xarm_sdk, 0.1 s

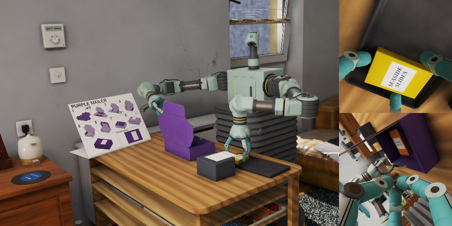R 529 -168 915, 3 87 -50, -87 -22 -44, 6, tips 0 -11 147, 9 5 146, -9 5 146. L 449 296 774, 0 0 -100, 45 89 0, 75, tips 0 46 147, 39 -23 147, -40 -23 146. Base. Camera 1606 1417 1312, -56 -81 -20, -81 58 -6
right.set_servo_cartesian([529.4, -167.6, 915.2, -138.7, 48.7, -42.2])
right.set_gripper_position(35)
right.move_thumb(0.0, -11.1, 146.8)
right.move_index(9.4, 5.2, 146.3)
right.move_middle(-9.4, 5.4, 146.1)
left.set_servo_cartesian([449.3, 296.4, 773.6, 179.8, 0.2, 153.5])
left.set_gripper_position(449)
left.move_thumb(0.0, 45.8, 146.7)
left.move_index(39.2, -22.6, 146.8)
left.move_middle(-39.6, -22.9, 146.4)
base.move(0.0, 0.0, 0.0)

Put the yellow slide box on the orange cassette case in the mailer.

right.set_servo_cartesian([529.6, -167.8, 915.0, -138.7, 48.7, -42.2])
right.move_index(9.8, 5.2, 146.5)
right.move_middle(-9.3, 5.4, 146.2)
left.set_servo_cartesian([449.4, 293.0, 766.7, 179.7, 0.1, 153.5])
left.set_gripper_position(447)
left.move_thumb(0.0, 45.7, 146.8)
left.move_index(39.5, -22.7, 146.8)
left.move_middle(-39.1, -23.3, 146.5)
base.move(-0.2, -0.1, 0.0)
